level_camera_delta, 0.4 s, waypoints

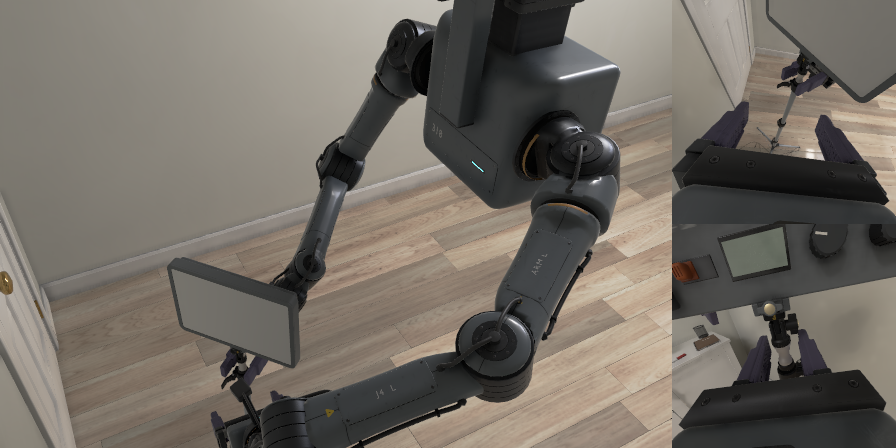R -174 983 739, -39 0 -92, -92 0 39, 40. L -141 937 624, -33 57 75, 91 0 40, 94. Base. Camera 2038, 1 64 77, 100 -1 0

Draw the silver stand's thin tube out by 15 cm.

R499500499500501500460 L500500500 B500500500
